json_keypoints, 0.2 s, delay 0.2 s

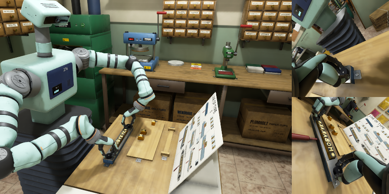R 370 -135 36, 0 1 -100, 87 50 1, 16, tips 7 29 103, 23 56 105, 5 60 105. L 381 125 36, 0 0 -100, 82 58 0, 18, tips 18 -27 103, 20 -60 105, 4 -56 105. Base. Camera 705 -784 631, -23 89 -40, 97 25 1
{"right": {"points": [370.3, -137.0, 155.9, 354.3, -144.4, 35.8, 386.0, -126.3, 36.0], "thumb": [6.6, 28.7, 103.4], "index": [22.5, 55.9, 104.9], "middle": [5.3, 59.8, 105.2]}, "left": {"points": [380.8, 125.4, 156.0, 396.5, 136.0, 36.0, 365.4, 113.9, 36.1], "thumb": [18.4, -26.9, 103.5], "index": [19.6, -59.7, 105.3], "middle": [4.2, -55.6, 104.5]}, "base": [0.0, 0.0, 0.000]}

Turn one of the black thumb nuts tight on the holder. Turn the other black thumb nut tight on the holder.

{"right": {"points": [371.9, -136.9, 156.4, 362.0, -137.1, 36.3, 383.1, -135.7, 36.5], "thumb": [22.0, 56.8, 89.6], "index": [17.6, 40.6, 99.8], "middle": [4.6, 43.2, 99.1]}, "left": {"points": [381.1, 124.1, 156.1, 392.1, 126.5, 36.1, 369.7, 122.7, 36.1], "thumb": [11.8, -50.1, 93.4], "index": [18.3, -43.4, 100.7], "middle": [5.0, -45.4, 100.0]}, "base": [-0.2, 0.0, 0.000]}
